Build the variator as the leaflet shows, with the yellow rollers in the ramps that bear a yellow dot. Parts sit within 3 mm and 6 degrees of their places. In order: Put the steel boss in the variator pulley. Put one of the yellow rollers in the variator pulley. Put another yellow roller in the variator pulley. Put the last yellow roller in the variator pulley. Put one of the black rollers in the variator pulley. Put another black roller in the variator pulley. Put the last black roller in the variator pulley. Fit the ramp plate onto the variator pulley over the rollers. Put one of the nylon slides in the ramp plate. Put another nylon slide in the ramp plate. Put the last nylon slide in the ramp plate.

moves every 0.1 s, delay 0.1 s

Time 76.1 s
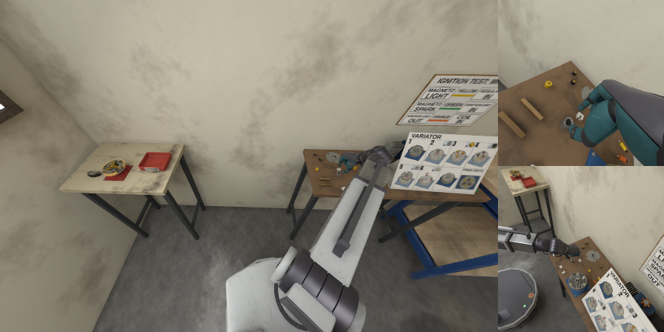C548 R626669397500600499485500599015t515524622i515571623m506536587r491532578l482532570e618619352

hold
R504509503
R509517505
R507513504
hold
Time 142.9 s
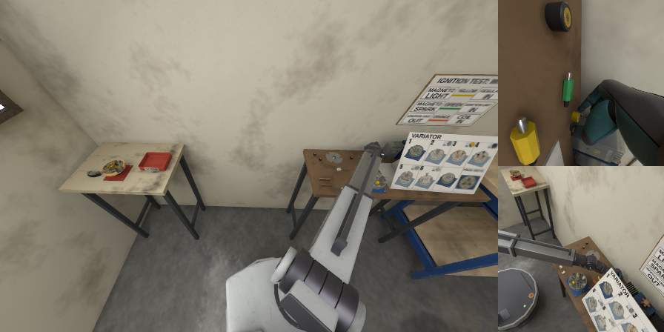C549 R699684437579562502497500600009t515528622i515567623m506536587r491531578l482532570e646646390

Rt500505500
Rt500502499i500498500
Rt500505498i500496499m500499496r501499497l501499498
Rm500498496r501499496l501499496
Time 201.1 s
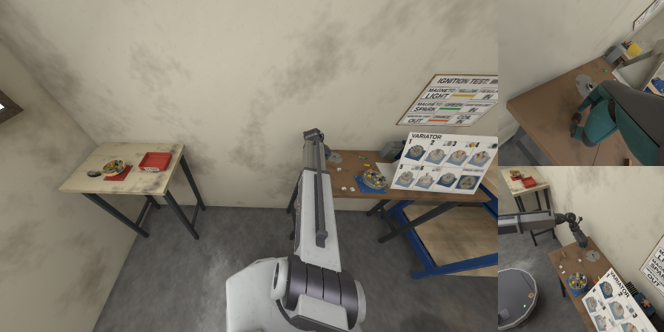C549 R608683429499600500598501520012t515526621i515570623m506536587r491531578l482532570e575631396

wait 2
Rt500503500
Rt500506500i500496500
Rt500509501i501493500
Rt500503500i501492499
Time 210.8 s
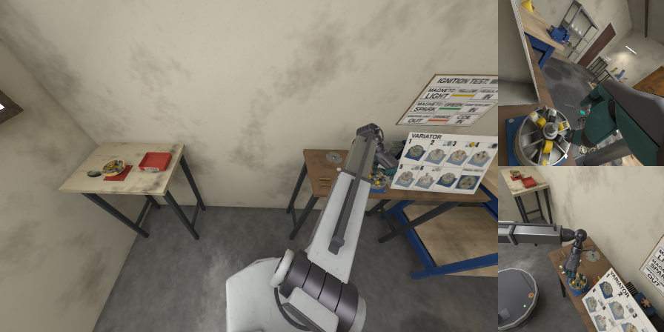C548 R665658377516597480561474425045t514504625i515593621m506536587r491532578l482532570e622617385

hold
Rt500496499
hold
R496503508500497501500t500504500i500497501
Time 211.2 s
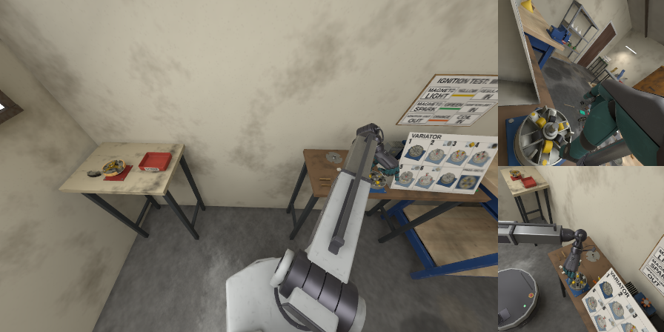C548 R665658377516597480561474425064t515490622i516603619m506536587r491532578l482532570e622617385

R489508521500491502500t500507500i500494502
R481514536501483503500t500510500i500491503
R475518548501475505500t500510500i500490503
R472520554502469507500t500510495i500490497
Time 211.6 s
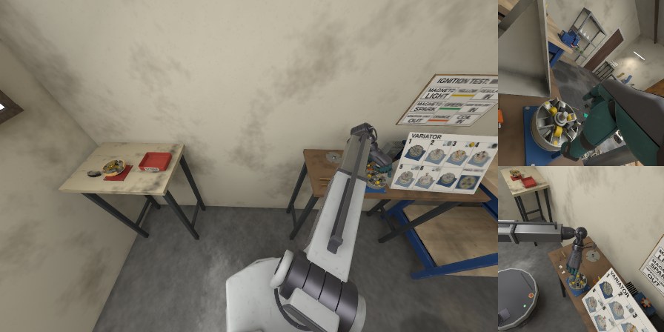C548 R659662388515597483574477437053t515498622i516596621m506536587r491532578l482532570e613620391

R471520556502466507500t500511489i500489491
R471521556502463507500t500510488i500489486
R471521556503461508500t500508489i501490486
R473521554503460509500t501509493i501490492
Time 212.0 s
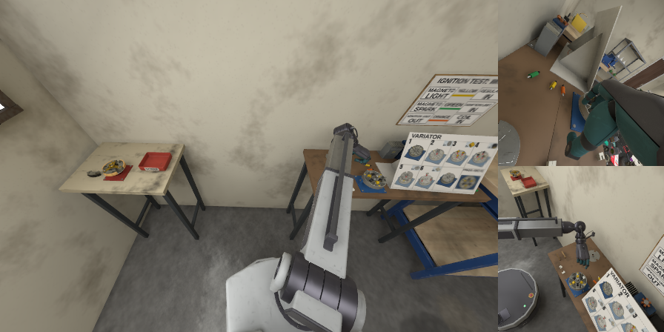C549 R647672412511599491598487482032t515512611i516582611m506536587r491532578l482532570e601625396

R475520551503460509500t501509494i500496496
R479518542503465508500t501505497i500497499
R486515528503473506500t501504498i501497499
R493510515503483504500t500502500i501496499
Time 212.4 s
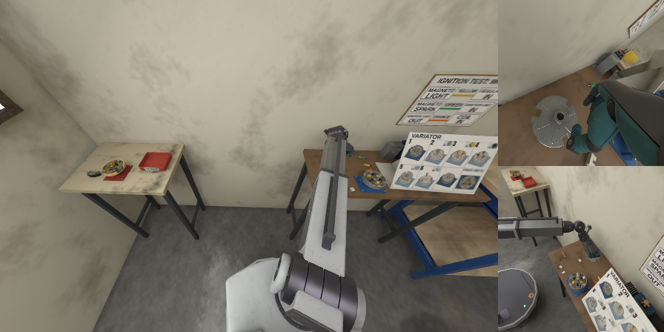C549 R637680431502600497594499534020t517521605i516576605m506536587r491532578l482532570e600629397

R498504505502492502500t501509498i502489496m500499497r501499496l501500498
R500500501t500501500i500499500m500500499r500500499l500500501
R500499500501500500500t500506498i500495499m500499498r500499498l501500499
Rt500497500i499504502m500501502r500500501l500500502
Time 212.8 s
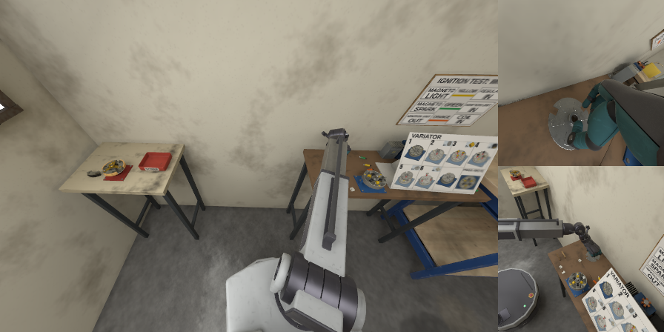C549 R635682434500600499589501545012t517526604i518569604m506536585r491531577l482532569e601629396

hold
hold
hold
hold
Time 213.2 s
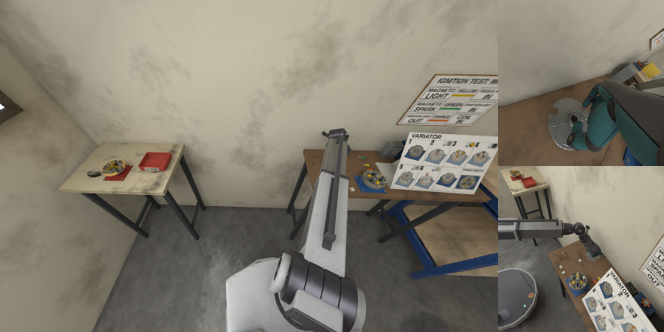C549 R636682434500600500590500544015t517524604i517572605m506537587r491531578l482532570e601629396

R500510500
R500519499
R500519500
R499514500
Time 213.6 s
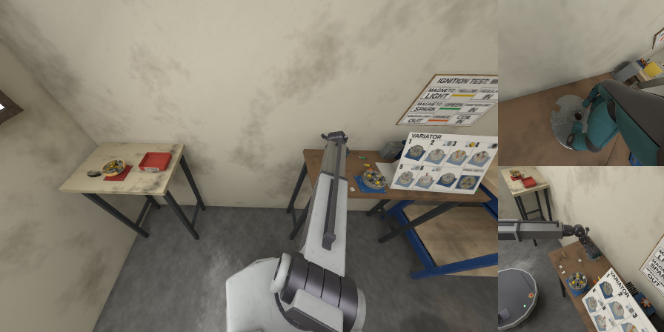C549 R636688433500600500590500544016t517523604i517572605m506537587r491531578l482532570e601634396

R499507500
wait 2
Rt500503500i500498501
Rt500505500i500496501
hold
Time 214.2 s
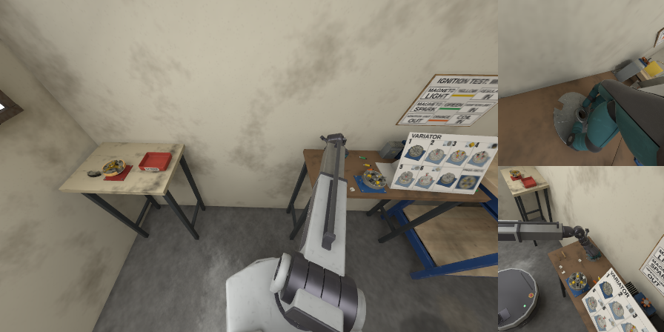C548 R636689434500600500590500544014t517525604i517572605m506537587r491531578l482532570e601636396

Ri500496500
Rt500498500i501496500
Ri501496500
R500503501i501496500
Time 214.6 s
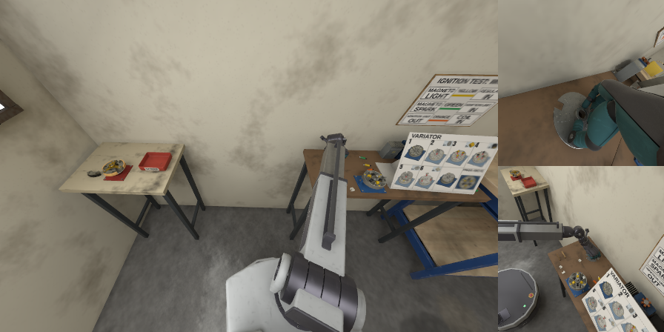C548 R636689433500600500590500544010t517527604i518568604m506537587r491531578l482532570e601636396

Rt500501500i500500501
Rt500505499i500498500m500499498r500499497l501500499
Rt500507498i500496499m500498496r500499496l502499496
Rm500498496
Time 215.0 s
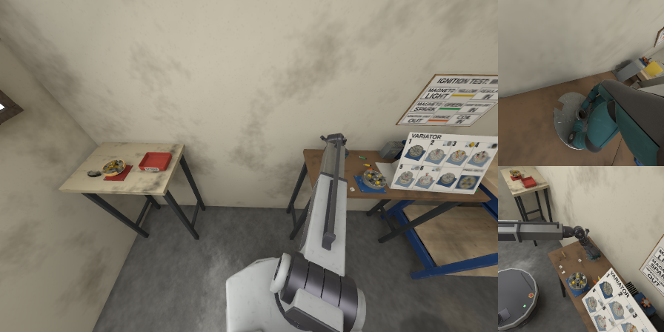C548 R636689434500600500590500544008t517527604i518565604m506536585r492531577l482532569e601636396

Rt501506498i501495499m500498496r500499496l502499496
Rm500498496r500499496l501499496
Rm500498496r500499496l501499496
Rm500499496r500499496l501499496
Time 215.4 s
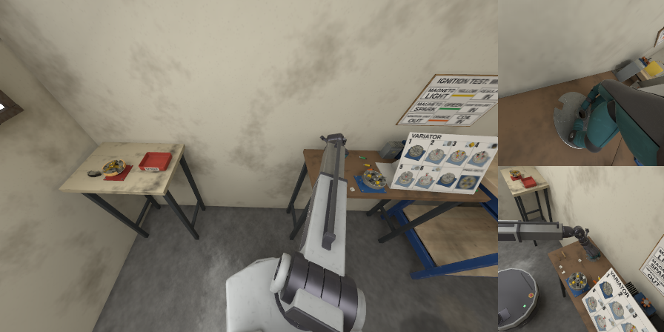C548 R636689434500600500590500544006t517528604i519565604m506534581r492530573l483530564e601636396

R500497501m500499496r500499496l501500497
R500487501m500499496r500499496
R504475493500501500500t500504498m500499496r500499496l500501498
R512466480500502500500i500494497m501499496r500499496
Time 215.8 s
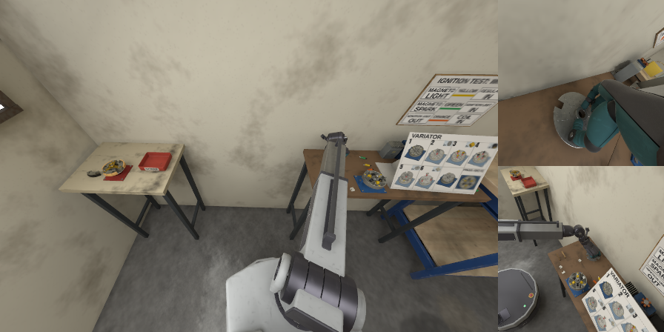C549 R636683432500600500590500544005t518529604i519565605m506532576r492528569l484530560e602631395

R520465468500503500500
R525470461500503500500m500500497r500500497l500501498
R528476456500503500500
R529480454499503500500
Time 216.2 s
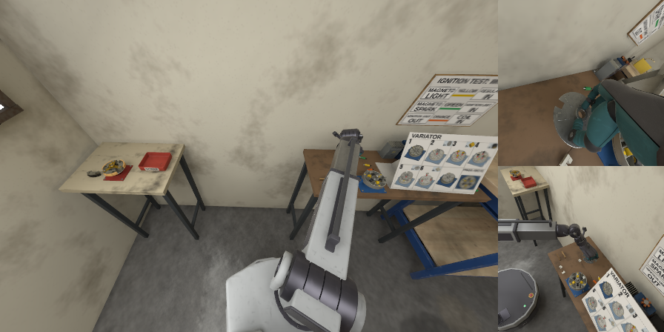C549 R647671416500600500592500540004t518529605i518565605m507532572r492528566l483531557e609620380

R529482453499504500500m500501498r500501497
R529485453500504500500
R529489453500504499500
R529494454499504499500
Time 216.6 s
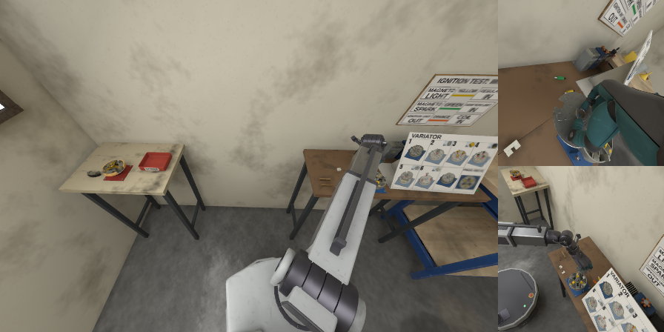C549 R659664395500600501594500535005t518529605i518565605m507533570r492529564l483531556e619615363

R524501461499504500500
R516510474499503500500
R508511487
R502506497
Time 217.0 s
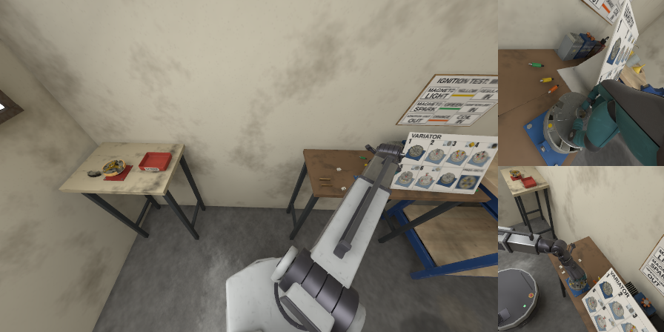C548 R667667383499600500595500531005t518529605i518565605m507533570r492529564l483531556e624617353

R500501500
hold
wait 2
Rt498504497
hold
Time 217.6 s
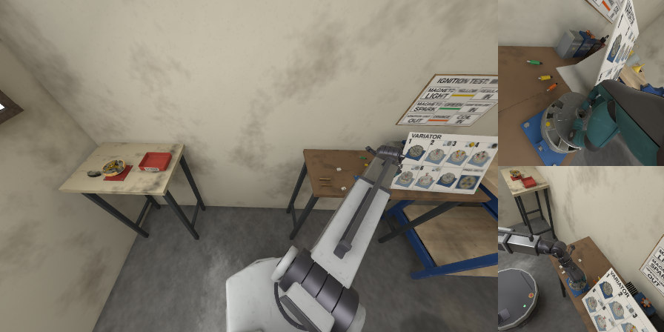C548 R667667383500600500595500531005t518529605i518565605m507533570r492529564l483531556e625617353

hold
hold
R499500501500498500500
R499501500500495499500
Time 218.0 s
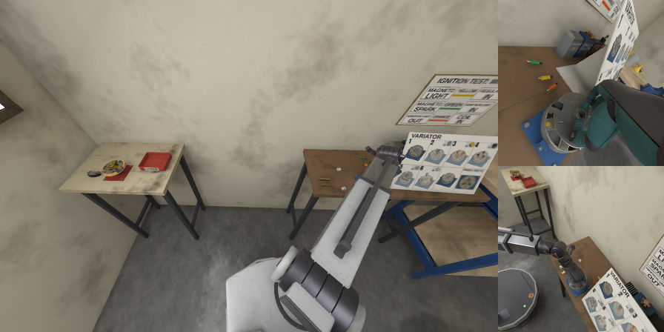C548 R667667383500600500595500531005t517529604i518565605m507533570r492529564l483531556e625617353

R499502500
R499504501
R499505501
R499505501
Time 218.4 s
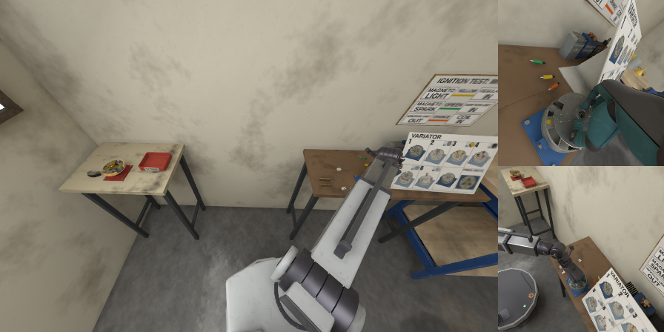C548 R667668383501600500594500535005t517529604i518565605m507533570r492529564l483531556e625618352

R499506501
R500507501
R500506501
R499504501
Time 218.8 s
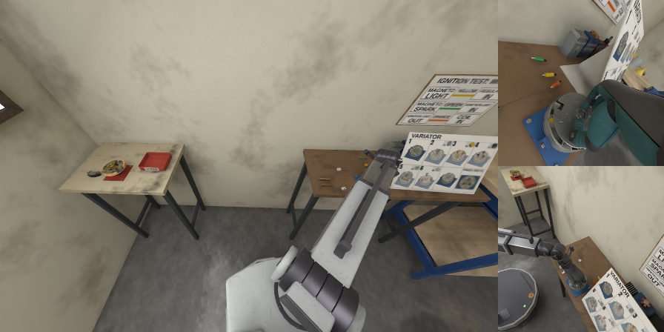C548 R667671383501600500594500535005t517529604i518565605m507533570r492529564l483531556e624621352

R499502501
hold
hold
hold
hold
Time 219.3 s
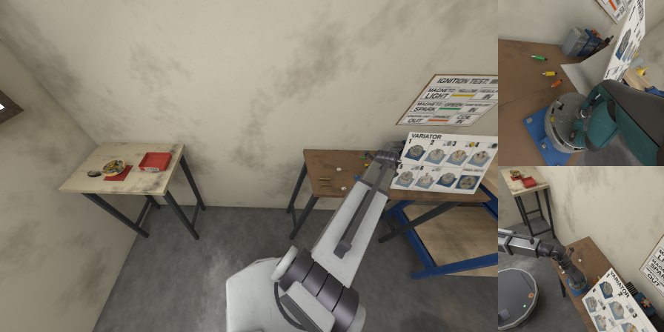C548 R667673383501600500594500535005t517529604i518565605m507533570r492529564l483531556e625622352

R499499500500501500500
R499499500500503500500
hold
hold
R500500501
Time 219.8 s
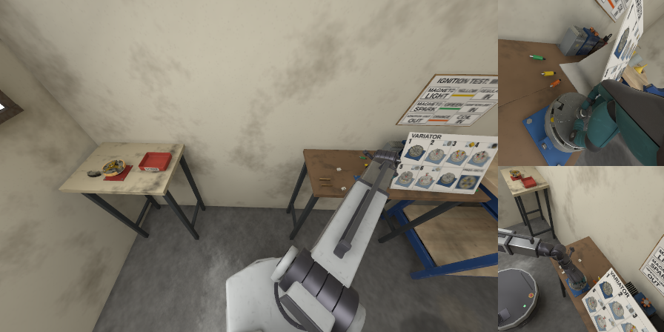C548 R667673383500600500594500533005t517529604i518565605m507533570r492529564l483531556e624622352

hold
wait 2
R499499501500501500500
hold
R499499501500501500500
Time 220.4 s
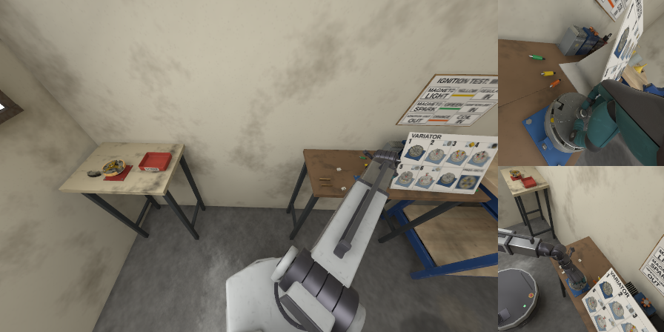C548 R667673383500600500595500532005t517529604i518565605m507533570r492529564l483531556e624622353

hold
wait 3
R500500501t500502499i500497499r500500499
Rt501500500i500501500r500500501
Rt500499500r499500500
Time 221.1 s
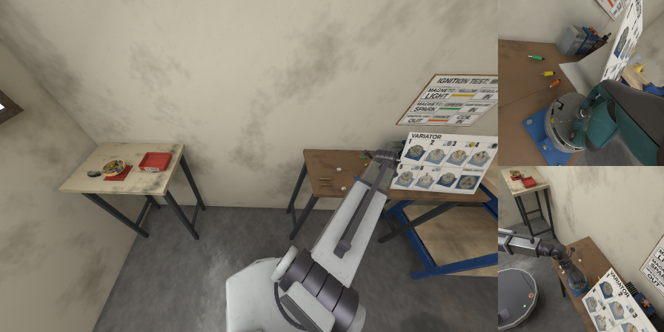C548 R667673383500600500595500531005t517529605i518566605m507533570r492529564l483531556e624622353

Rr500500499
Rt499498500i500501500r500500499
hold
Rt499495500i499505500m500500501r500500501l500500501
Rt500496500m500501508r499501505l500500502
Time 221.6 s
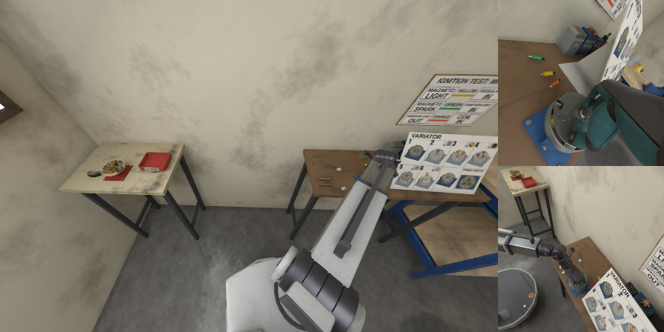C548 R667673383500600500595500531009t516526605i517569605m507533570r492529565l483531556e624622353

Rm500502509r499501506l499500507
Rm500502509l500500510
Rm499503508r500501503l500500506
Rm499502507r500501503l500500506
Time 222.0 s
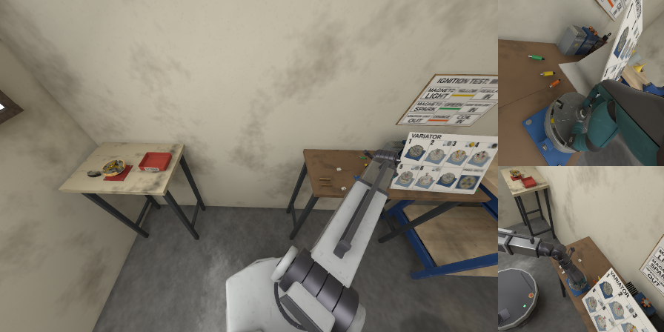C548 R667673383500600500595500531015t516523605i517572605m507535580r492530572l482531564e624622353

Rr500501503l500500505
Rm500501504r500501503
Rr500501503l500501502
Rt501504499i501496500r500500503l500502503
Rt501505499i501495500
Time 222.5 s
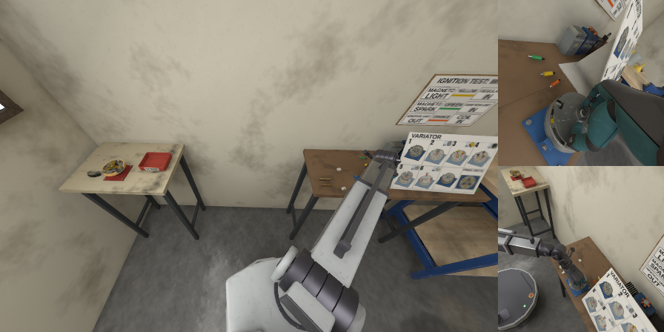C548 R667673383500600500595500531016t516523605i517572605m506536586r492531576l482531568e624622353

Ri501495500
Rt500503500i500495500
Rt500502500i500495499
Ri500499500
